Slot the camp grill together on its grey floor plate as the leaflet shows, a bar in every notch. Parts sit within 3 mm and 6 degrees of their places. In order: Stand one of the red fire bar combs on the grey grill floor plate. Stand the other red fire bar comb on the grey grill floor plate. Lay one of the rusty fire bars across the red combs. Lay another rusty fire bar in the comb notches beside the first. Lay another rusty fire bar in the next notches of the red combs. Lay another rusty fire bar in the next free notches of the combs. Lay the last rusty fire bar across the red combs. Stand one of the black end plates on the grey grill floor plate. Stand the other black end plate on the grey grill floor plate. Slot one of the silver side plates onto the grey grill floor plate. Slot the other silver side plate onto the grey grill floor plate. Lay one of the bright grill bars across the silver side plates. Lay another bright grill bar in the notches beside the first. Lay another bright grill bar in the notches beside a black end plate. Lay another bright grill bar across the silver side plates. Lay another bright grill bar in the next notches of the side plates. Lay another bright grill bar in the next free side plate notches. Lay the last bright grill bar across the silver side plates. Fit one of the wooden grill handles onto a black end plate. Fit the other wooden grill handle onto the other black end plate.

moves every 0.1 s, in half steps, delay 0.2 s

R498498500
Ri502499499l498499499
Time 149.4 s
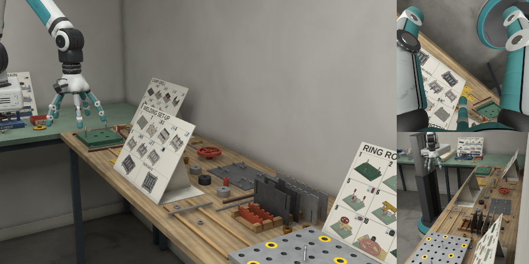C516 R399593604500600500460500591158t500410647i585472647m553573647r447573647l415472647e331467646

Ri510497495l490497495
Ri519494490l481494490
Ri518494489l482494489
Ri517495487l483495487
hold
Ri509497492l491497492
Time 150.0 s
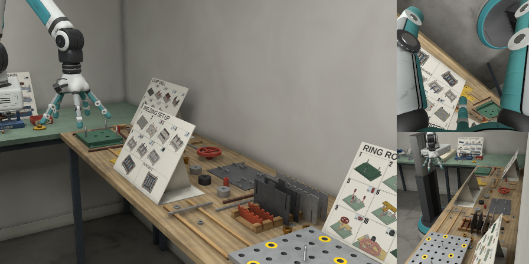C516 R399593604500600500460500591158t500410647i605466636m553573647r447573647l395466636e331467646

hold
Ri504498496l496498496
R504500498500504500500t500504500m498497500r502497500
R509502491500510500500t500507500m496494500r504494500
R518506482500518500500t500510500i501500499m494492500r506492500l499500499
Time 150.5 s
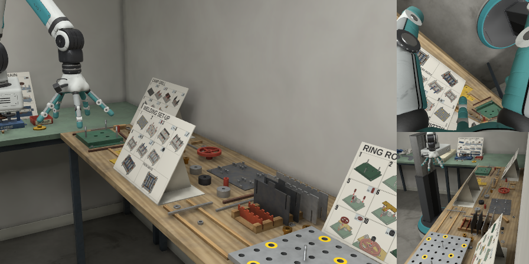C516 R399593604500600500461500592158t500411647i612463630m552572647r448572647l388463630e331467646

R527506474500526500500t500510500m494492500r506492500
R532508470500532500500t500508500m494492500r506492500
R534508467500534500500t500506500m494492500r506492500
R536508465500536498500t500505500m494491500r506491500
R536508465500536498500t500506500m494491500r506491500
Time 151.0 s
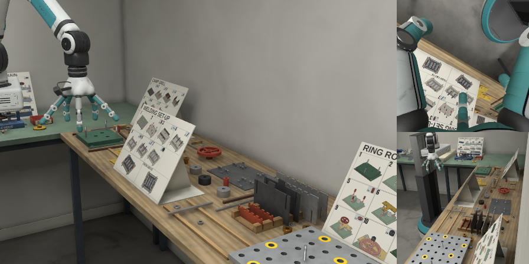C516 R408595596500600500488500599128t500427647i613463629m542558647r458558647l387463629e339471641

R536510465500536500500t500507500m494491500r506491500
R536510465498536500500t500507500m493491500r507491500
R536508467498534500500t500508500m493491500r507491500
R536508467500534498500t500508500m493491500r507491500
R536508465500536498500t500508500m493491500r507491500
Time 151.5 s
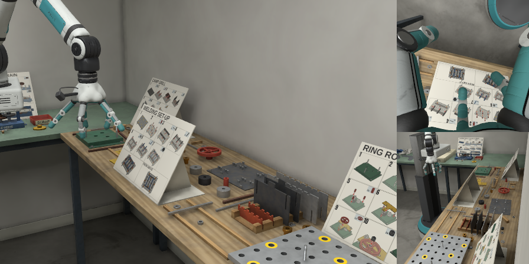C516 R417598587499600500518500598101t500436647i613463629m533545647r467545647l387463629e347478634

R536508465500536500500t500508500m493491500r507491500
R536508467500536500500t500509500m493491500r507491500
R536508467498536498500t500510500m493490500r507490500
R534508467498536498500t500510500m493490500r507490500
R534506467500536500500t500510499m493490499r507490499
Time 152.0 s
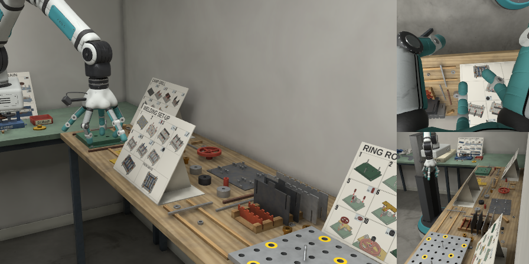C516 R429601576500600500553500585066t500452647i613463629m522530647r478530647l387463629e355487628

R534508465500536500500t500511499m493490499r507490499
R536508465500534498500t500511500m493491500r507491500
R536508467500534498500t500511500m493491500r507491500
R534506467500536500500t500511500m497496500r503496500
R532506470498534500500t500511500m497495500r503495500
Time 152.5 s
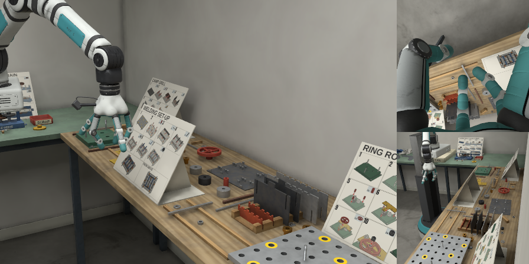C516 R439603566500600501579500562032t500469647i613463629m512517647r488517647l387463629e363498621

R531508472498530498500t500511500
R525506477500526498500t500510500
R516502482500520498500t500509496i498501502m494491495r506491495l502501502
R507500491500510500500t500501500i500500501m499499499r501499499l500500501
R502498498500504500500t500500501m500501500r500501500
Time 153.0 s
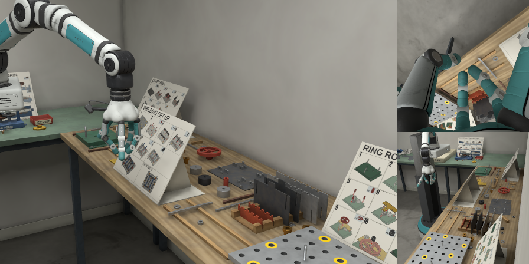C516 R446605559500600500591500541010t500485645i612464630m507510645r492510645l388464630e368510617

Rt500507497i498501502m497496497r503496497l502501502
Rt500500501i499500500m501502501r499502501l501500500
Rt500499501i501499498l499499498
Ri504499496l496499496
Ri502499498l496499496
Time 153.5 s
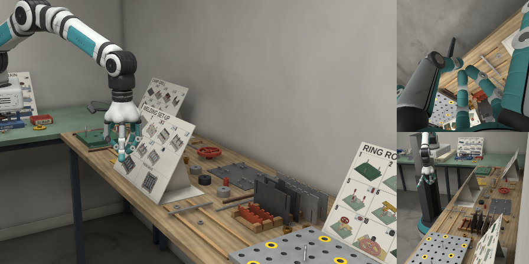C516 R447605559500600500592500540013t500485646i609464633m508512646r492512646l391464633e368511616

R494496501
Ri503499498l496499496
Ri504499496l496499496
R496496502i503499497
hold
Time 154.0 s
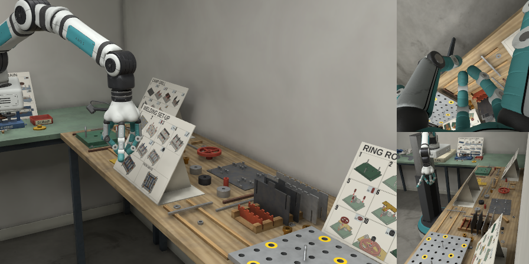C516 R446605559500600500592500540015t500485646i611464631m509513646r491513646l390465632e368510616

hold
B505496501
B513490503
B522483506
B529477508
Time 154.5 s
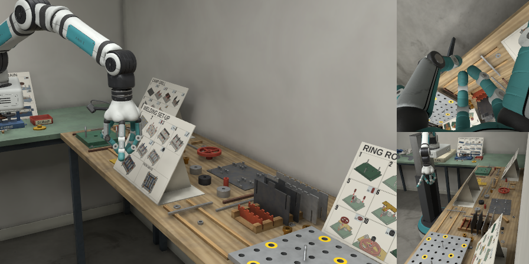C516 R450604559500600500591500541015t500485646i613463629m509513646r491513646l390465632e371510616

B536472510
B542468511
B546464513
B549462514
B551461514
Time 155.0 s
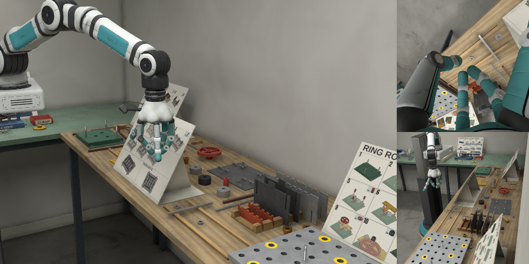C516 R478605560500600500590500544015t500485646i613463629m509513646r491513646l390465632e397510613

B552460514
B550461514
B548463513
B544466512
B539470510
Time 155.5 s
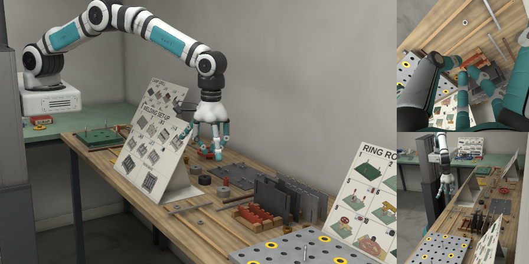C516 R520605562500600500587500549015t500485646i613463629m509513646r491513646l390465632e433510611

B532475509
B524481507
B516487505
B509493502
hold
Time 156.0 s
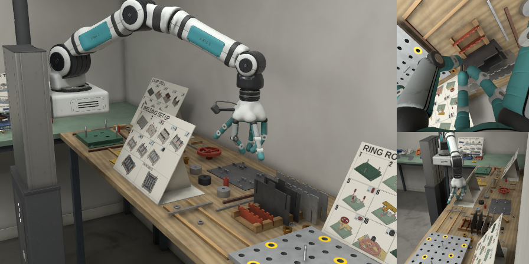C516 R540605564500600500586500551015t500485646i613463629m509513646r491513646l390465632e454509611

hold
hold
hold
hold
hold
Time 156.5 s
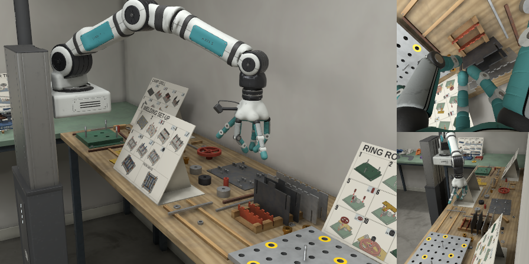C516 R540605564500600500586500552015t500485646i613463629m509513646r491513646l390465632e455510611

hold
hold
R498512502
R498532502
R501552504
R501564504
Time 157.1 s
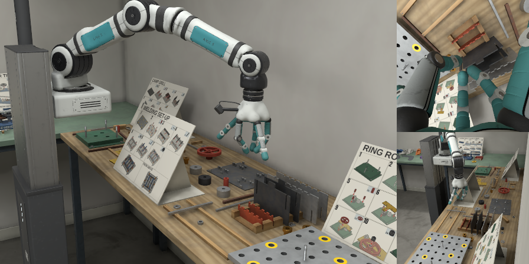C516 R540607564500600500586500552015t500485646i613463629m509513646r491513646l390465632e456512610

R501576506
R501582506500498498500
R501578506
R498566502
R498550500
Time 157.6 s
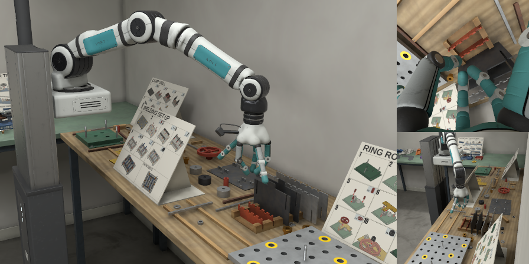C516 R541627565500600501585500552015t500485646i613463629m509513646r491513646l390465632e460523609

R496534501
R496516502
hold
hold
hold
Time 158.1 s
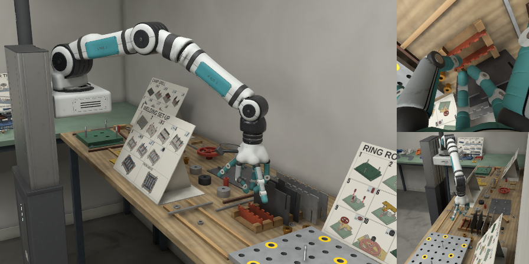C516 R542638565500600500585500552015t500485646i613463629m509513646r491513646l390465632e462528608

R498516500
R498536500
R496556501
R498564500
R496562501
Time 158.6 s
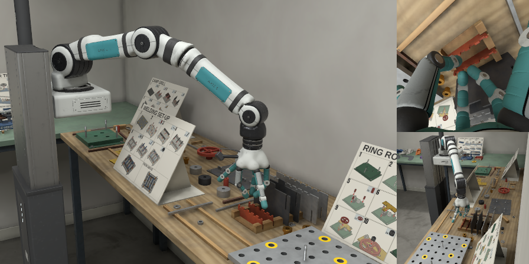C516 R542645565500600500585500552015t500485646i613463629m509513646r491513646l390465632e463533608

R496552501
R498536500
R498524500
R498512500
hold
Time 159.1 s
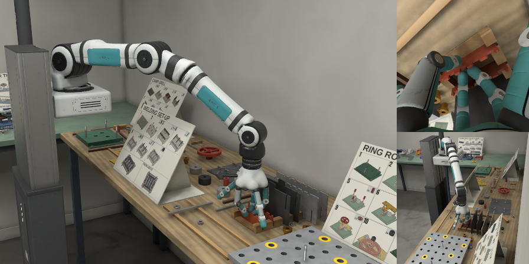C516 R541659565500600500585500552015t500485646i613463629m509513646r491513646l390465632e464544607

hold
Rt500501500m499499500r501499500l497499497
Rt500505500m498496500r503496500
Rm497496500
Rt500505500m497496500r503496500
Rt500505500m497496500r503496500
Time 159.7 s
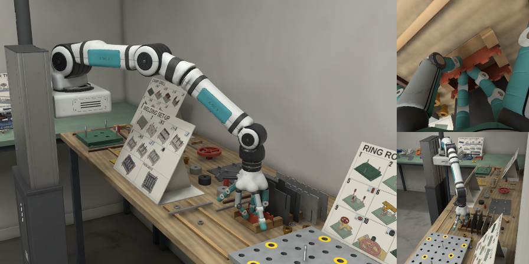C516 R542659565500600500585500552008t500489647i613463629m507510647r493510647l390465632e464544607

Rt500505500m496495500r504495500
Rt500501500m496496501r503497500
Rt500506495i498501502m495495495r504495495l499499498
Rt500512492i494502505m492491491r507490492l502500501
R496498501t500515489i494502505m491488488r510488489l504501504
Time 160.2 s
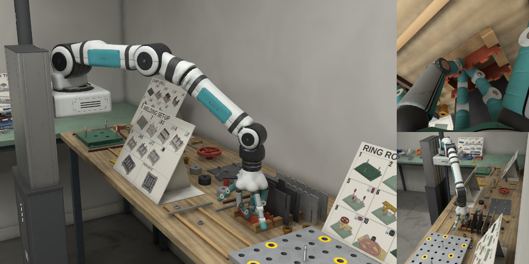C516 R542659565500600500585500552003t500491647i612463629m506508649r493508648l390465632e464544607

Rt500514491i494502505r509489491l505502504
Ri494502505m491488491r509488491l504501503
Ri494502505l504502503
Ri494502504l505502503
Ri494502504
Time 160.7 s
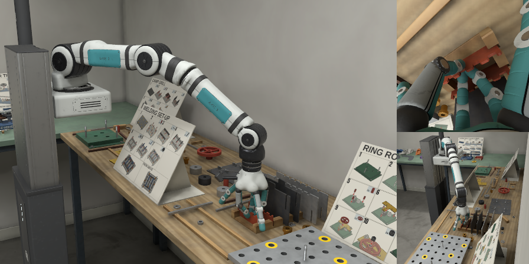C516 R542659565500600500585500552002t500493646i603466637m506507647r494507647l398467638e464544607

R496494501i494502504l505501503
R496486501i493502504l506502503
R498474500
R498458500
R496442501i497501501l504501502
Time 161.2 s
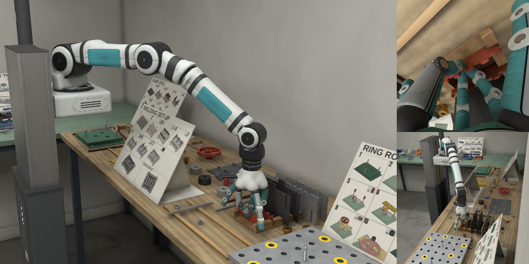C516 R542657565500600500585500552002t500493646i594469643m506507647r494507647l407470643e464542607

R496420502
R497402506500502500500i497501501
R497400525500508500500
R496410547500518500500
R493436571500526500500
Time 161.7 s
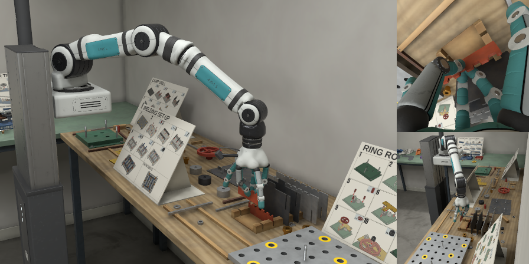C516 R541634569501600500588499548002t500493646i589471645m506507647r494507647l410471645e461525609

R491462590502532500500
R492484598502536498500
R492492600502538498500
R490496598502538498500
R490496598502536498500
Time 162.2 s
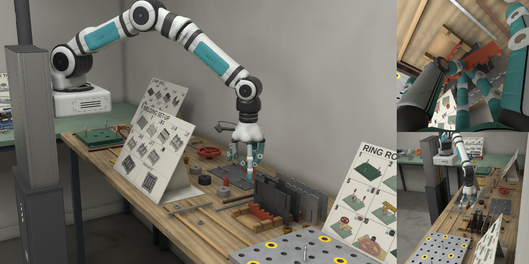C516 R540627594502600500598498518002t500493646i589471645m506507647r494507647l410471645e459508621

R492496598500536498500
R492498598500536498500
R492498600502538498500
R491498600502538498500
R492496598500536498500
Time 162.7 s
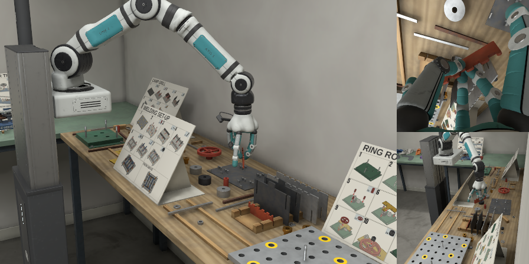C516 R539627620504600499598496483002t500493646i589471645m506507647r494507647l410471645e458501634

R490496598500536498500
R492496598499536496500
R492496598499538496500
R492498598500538498500
R492496598500536498500
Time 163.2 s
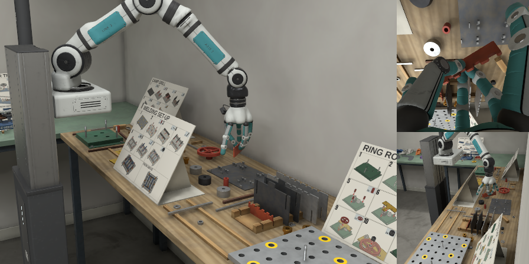C516 R538627647506600496587493451002t500493646i589471645m506507647r494507647l410471645e457497648

R492498598500536498500
R492500598500538498500
R492512596500536498500
R493530588500534498500
R494556565500526498500
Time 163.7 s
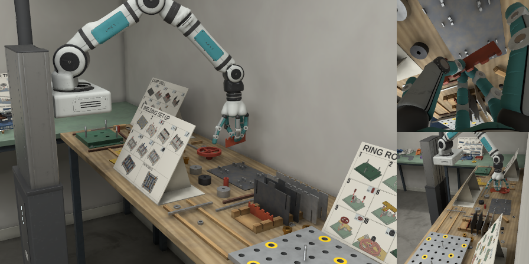C516 R537628671506600493567491427002t500493646i589471645m506507647r494507647l410471645e457499662

R497574543500516500500
R497582521500508500500
R499580504
R498564498
R498544498
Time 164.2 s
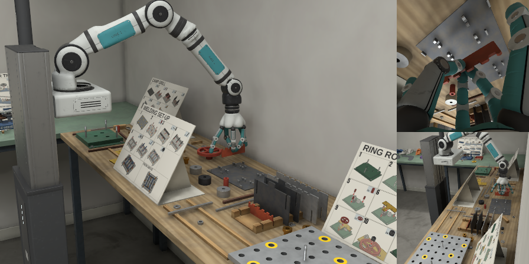C516 R537650682505600491556490418002t500493646i589471645m506507647r494507647l410471645e464512669

R498520498
hold
hold
hold
hold
hold
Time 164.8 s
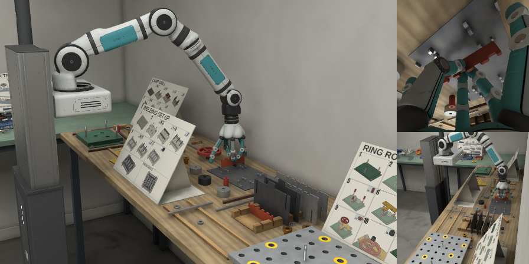C516 R537654682505600492556490418002t500493646i589471645m506507647r494507647l410471645e466517670

R498498498
R500498498
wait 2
R498498498
hold
R499498496502500500500
R501500492504500501500
R503502490506500503500
R503502490507500505500
R503502490505500505500
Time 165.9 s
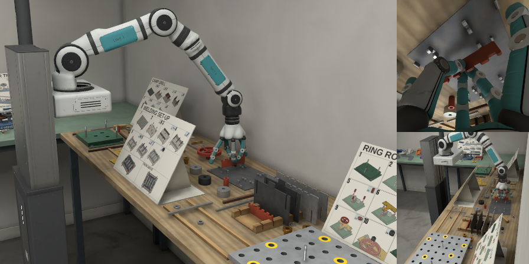C516 R537655681504600494556493418002t500493646i589471645m506507647r494507647l410471645e467517668

R501506492
R499508494
R498508498
R498508498
R498508498
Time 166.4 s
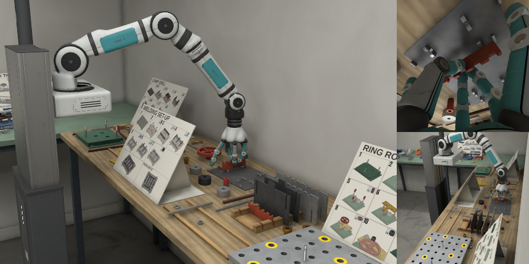C516 R537657679501600497556496418002t500493646i589471645m506507647r494507647l410471645e468520666

R498510498
R498510500
R500508500
R500504498
hold
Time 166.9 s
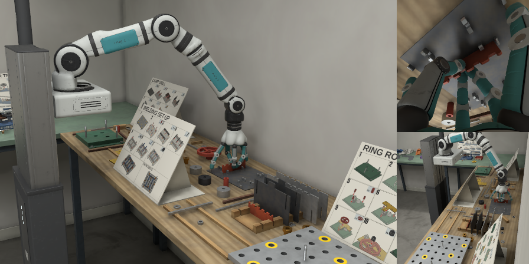C516 R538660679502600496556496418001t500493646i589471645m506507647r494507647l410471645e469522667

hold
Rt500508495m494493495r506493495
R498502498t500501499m499499499r501499499
R498500498t500499500m500501500r500501500
Rm500501500r500501500
R498498498t500500499m500501500r500501500
R498496498t500499499m500501499r500501499
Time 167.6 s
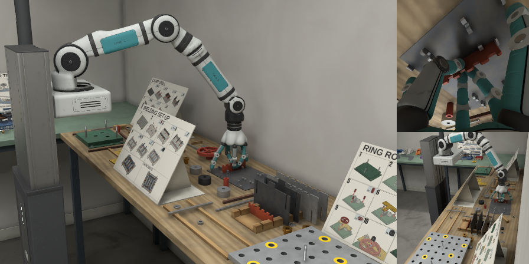C516 R538660679502600496556496418005t500491646i589471645m507509647r493508647l410471645e469522667

R498492498t500496499m502503499r498503499
R498490500t500494500i510497494l490497494
R498486500t500496501i516495491l487496492
R498482500i514496491r499502500l485495490
R498480498i511497492l488496492
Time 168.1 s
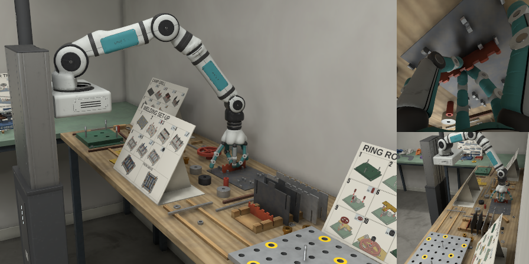C516 R538658679502600496556496418014t500485646i601467639m509512646r491512646l401468639e468521667

R498482498i509497493m500501500r500501500l491497494
R500488498i506498495l493498495
Ri504498496
Ri502499498
hold
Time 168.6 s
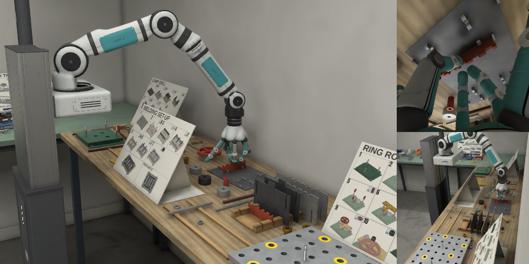C516 R538655679502600496556496418015t500485646i611464630m509513646r491513646l389464631e467519666

R498494500
R498478500l499500499
R498458498
R498434496
R499416492500498500500
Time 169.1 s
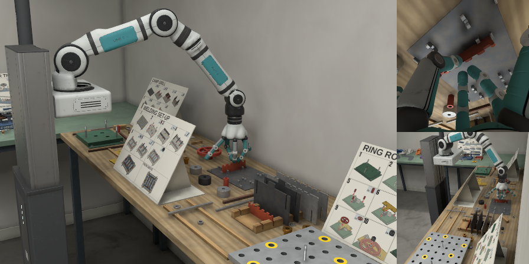C516 R538649679502600496556496418015t500485646i612463629m509513646r491513646l387464629e466515666

R502414471500490500500
R504424449498480498500
R507452427496472497500
R510478416496466497500
R509494412496464497500
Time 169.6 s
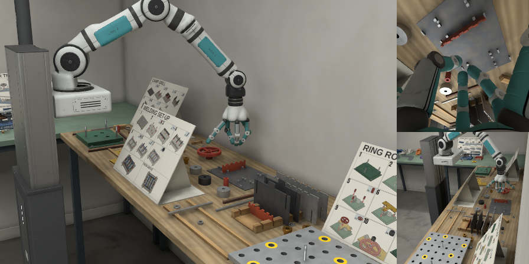C516 R539631667505600495569493428015t500485646i612463629m509513646r491513646l387464629e460502660

R509496410495464495500
R509496410495464493500
R509496412495464493500
R507496412495466495500
R507496412497466494500
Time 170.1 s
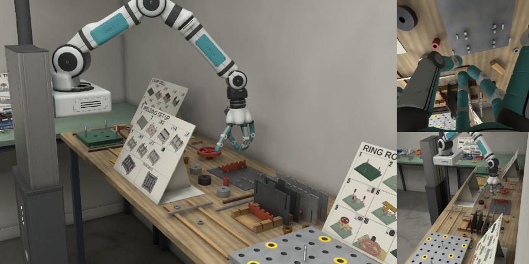C516 R542630643512599494589487456015t500485646i612463629m509513646r491513646l387464629e459499649

R509494412497464492500
R509494410497464492500
R509496410499464492500
R509496410499464492500
R507496412499464492500
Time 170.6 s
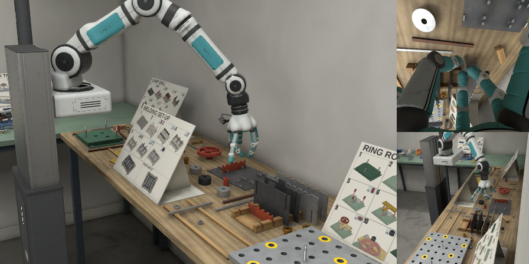C516 R545630618520598498597480488015t500485646i612463629m509513646r491513646l387464629e458500636

R507496412499464492500
R507496412499464494500
R509494412499464494500
R509496412501464492500
R509494410503464492500
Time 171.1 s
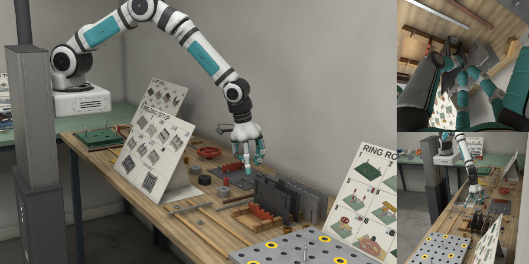C516 R547629594525597505594474521015t500485646i612463629m509513646r491513646l387464629e457504622

R507494410503464494500
R507498414501466494500
R505518431501472494500
R504538449501478496500
R501544474
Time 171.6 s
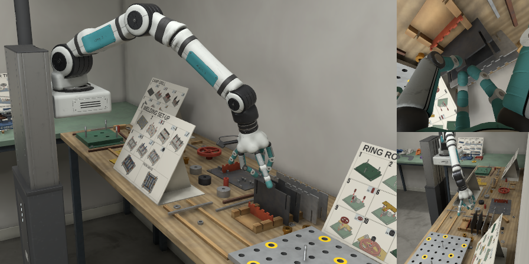C516 R550631572527595516582468547015t500485646i612463629m509513646r491513646l387464629e457517608

R499536492500498498500
R498520500
hold
hold
hold
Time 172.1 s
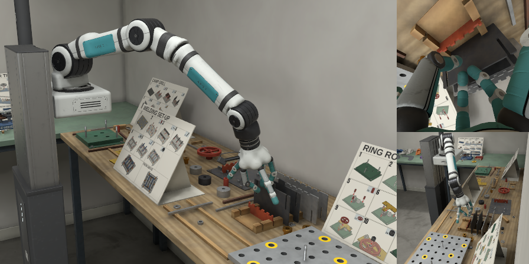C516 R550638570528595517581468549015t500485646i612463629m509513646r491513646l387464629e459525605

hold
hold
R496496502
hold
R496496502
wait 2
R498516500
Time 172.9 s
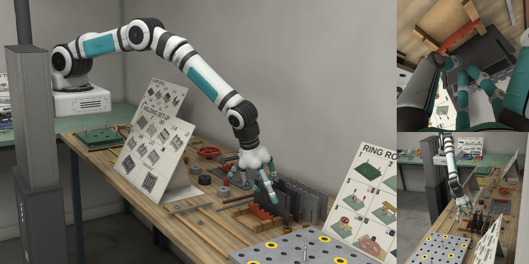C516 R550638571528595517581468549015t500485646i612463629m509513646r491513646l387464629e459524605

R498536500
R496556501
R498564500
R496564501
R496552501
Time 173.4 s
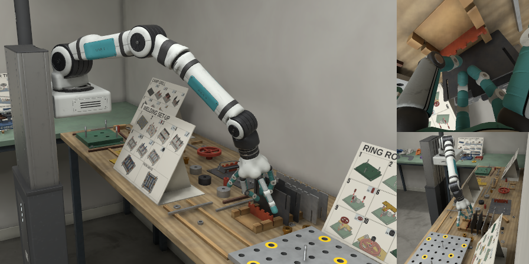C516 R550651570527595517581468549015t500485646i612463629m509513646r491513646l387464629e460533604

R498536500
R498524500
R496512502
hold
hold
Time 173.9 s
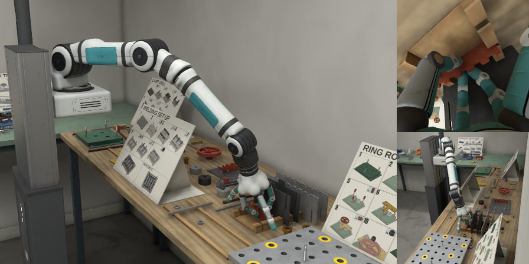C516 R550659571528595517581468549015t500485646i612463629m509513646r491513646l387464629e462541603

Rt500501500m499499500r501499500
R498498500t500504500m497496500r503496500
hold
R498498500500498500500t500504500m497496500r503496500
Rt500504500m497496500r503496500
Rt500504500m496495500r504496500
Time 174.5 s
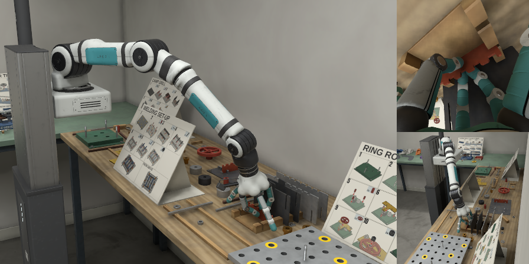C516 R550659571527595517581468550007t500489646i612463629m507509647r493509647l387464629e462541603

Rt500499500m496495501r504495501
Rt500505497i499501501m496495496r504495496l502500502
Rt500511493i495502504m493491491r507491491l505501504
R496498501t500515490i494502505m490488488r510488488l506502505
Rt500513491i494502505m491489490r509489490l506502505
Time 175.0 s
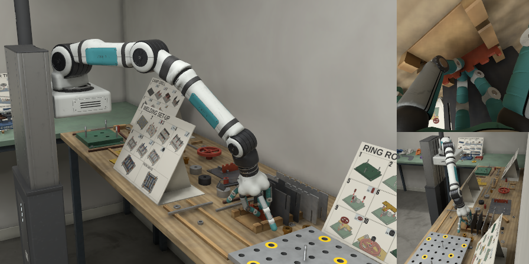C516 R550660571527595517580468550002t500492646i610464632m506507647r494507647l390464632e462541603

Rt500513492i494502505m490488491r509488491l506502505
Ri494502505l506502505
Rt500512493i494502504l506502504
Ri494502504l506502504
R498494500i493502504l506502504
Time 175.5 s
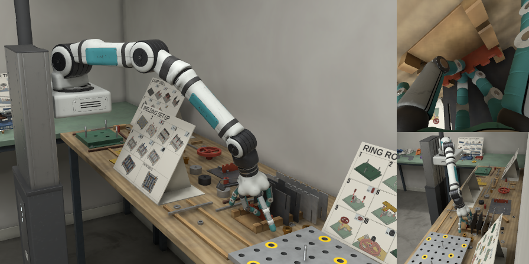C516 R550660571527595517580468550002t500493645i601467639m506507647r494507647l399467639e462541603

R498486500i493502504l507502504
R498474500i493502504l507502504
R498456500t500513492i494502503
R498440500l505502502
R496418502
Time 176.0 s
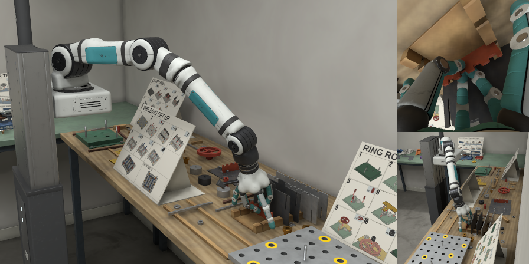C516 R550653570527595517580468550002t500493645i591470644m506507647r494507647l408470644e461537603

R497402504500502500500
R496394519500510500500
R497400537498518502500
R499416557499526504500
R501436570499532504500
